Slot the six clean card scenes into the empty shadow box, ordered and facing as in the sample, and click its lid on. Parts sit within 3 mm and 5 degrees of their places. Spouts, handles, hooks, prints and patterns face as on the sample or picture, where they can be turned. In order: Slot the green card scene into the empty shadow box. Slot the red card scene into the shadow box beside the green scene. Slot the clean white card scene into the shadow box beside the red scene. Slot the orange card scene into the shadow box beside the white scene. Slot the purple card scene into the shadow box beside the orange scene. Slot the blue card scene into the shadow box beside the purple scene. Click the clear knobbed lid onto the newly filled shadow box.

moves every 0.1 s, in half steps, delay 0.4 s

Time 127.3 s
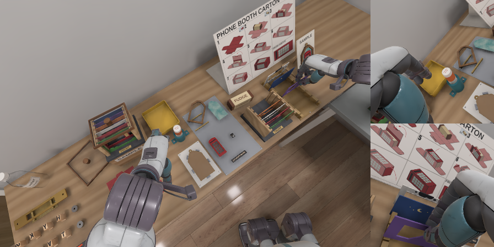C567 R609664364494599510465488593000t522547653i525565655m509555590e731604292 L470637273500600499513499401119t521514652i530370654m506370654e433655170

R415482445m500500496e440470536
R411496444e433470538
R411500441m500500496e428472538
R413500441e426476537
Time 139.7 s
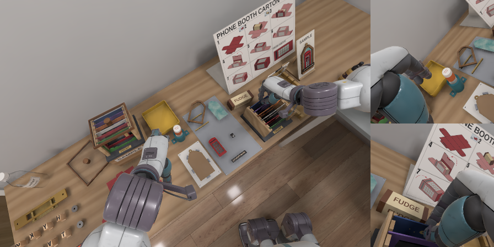C567 R567670344492599512466486593000t522549653i526566654m509556579e695596313 L470636273500600499513499401119t521514652i530370654m506370654e433637155

hold
R500502500t501505498i500495498 L482496500t500497501i500503501m500503500
Rt500501500i500499500 L459492502t500494501i500506501m500507500
Rt500499500i500501500 L431488507t500491501i500509501m500510500
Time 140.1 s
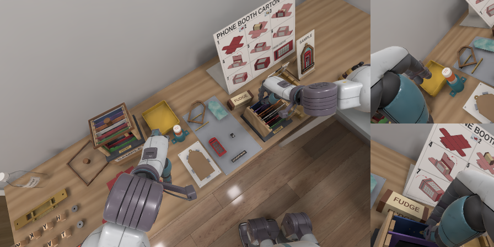C567 R567670344492599512466486593000t522549653i526566654m509556579e695596313 L470637273500600499513499401119t521514652i530370654m506370654e433636154

R499502502 L408484508t500490500i500510500m500510500
Rt500499500i500501500 L394480509500502500500t500490500i500510500m500510500e500498497
R499500502t500499500 L386478510t500490500i500510500m500511500e497494503
R499498502t500497500i500503500 L384478509t500489500i500510500m500511500e495490512
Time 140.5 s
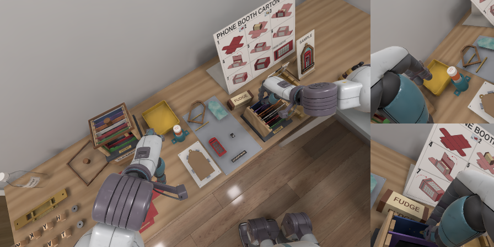C567 R567670344492599512466486593000t522548653i525567655m509556579e695596313 L464635274500600499513499401113t522509653i530376655m506375654e433636154

R497496503 L383478510502502501500t500489500i500510500m500511500e494490516
R499482502m500499502 L383476510t500488500i500511500m500511500e492484522
R502464501t500498500i499502500m500499507 L383478510500502503500t500489500i500511500m500511500e490480523
R521444510m500498509 L383478510t500490500i500511500m500511500
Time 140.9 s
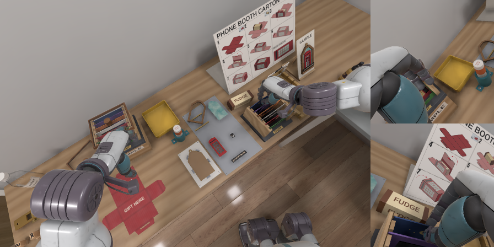C567 R567670345492599512466486593000t522547653i525569655m509556579e695597313 L440631277501600499512499401087t522496653i530389655m506388654e433636154

R543436524i499502500m500499509e545470473 L385476511500502503500t500491500i500511500m500511500
R571456540m500500506e571482464 L386476510t500491500i500506500m500505500
R592480553m500500503e585506460 L385478511500502503500t500492500i500506500m500505500
R602496556m500501503e590520456 L386492513t500498500m500504500
